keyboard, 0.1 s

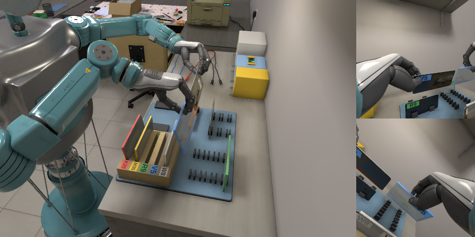R 9 383 483, 43 90 -8, 89 -44 -15, 2, tips 17 39 122, 22 56 123, 5 56 121. L 63 397 697, 18 56 -81, -85 50 16, 0, tips 17 -44 121, 24 -57 124, 5 -55 121. Base. Camera 586, 0 65 76, 100 0 0

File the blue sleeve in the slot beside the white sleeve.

R> x2 L> d1 f1 s3 l1
